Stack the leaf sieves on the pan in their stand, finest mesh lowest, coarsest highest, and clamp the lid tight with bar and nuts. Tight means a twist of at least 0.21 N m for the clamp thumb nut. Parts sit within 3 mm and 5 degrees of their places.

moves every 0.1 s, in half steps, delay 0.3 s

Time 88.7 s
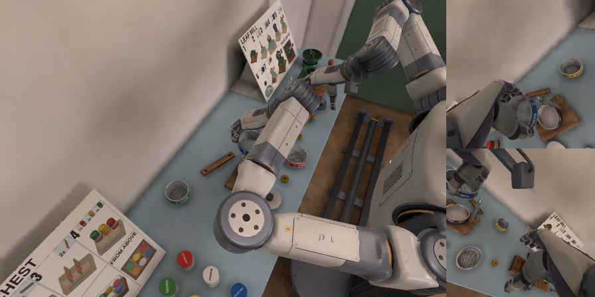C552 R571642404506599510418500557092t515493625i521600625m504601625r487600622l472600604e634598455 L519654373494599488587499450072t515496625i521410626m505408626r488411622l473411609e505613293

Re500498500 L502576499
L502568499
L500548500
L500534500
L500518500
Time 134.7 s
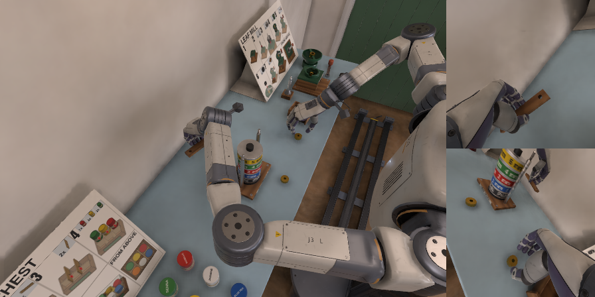C552 R570690415500600500400500500039t515520624i521574625m504575625r487575622l473577609e665626458 L479674393499600501566501424018t516471624i521437626m504438625r487438622l472443609e504626291

L574446459499486498500
L575446460499486498500
L575446462499486498500t500472489
L577446466497486499500
L576450469498486501500e509454501
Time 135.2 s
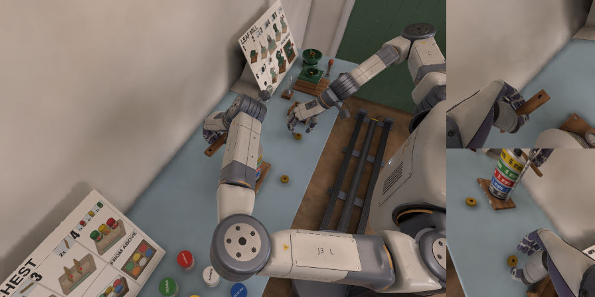C552 R570690415500600500400500500039t515520624i521574625m504575625r487575622l473577609e665626458 L497658381499600501575501434018t516471624i521437626m504438625r487438622l472443609e503615282

L564470477498490501500
L547490484499494498500
L525500492499496498500
L510502498
hold
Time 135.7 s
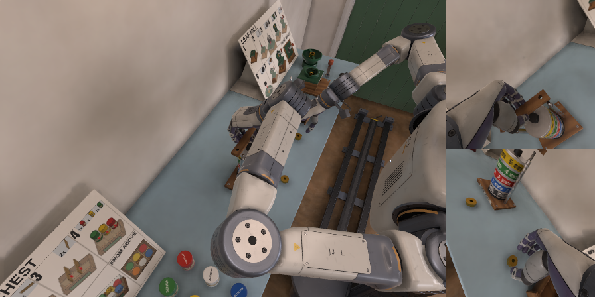C552 R570690415499600500400499500039t515520624i521574625m504575625r487575622l473577609e665626459 L516647373498600500582502443018t515471624i521437626m504437626r487438622l472443609e505605281

hold
L500500500499500498500
hold
hold
L498502501501498502500
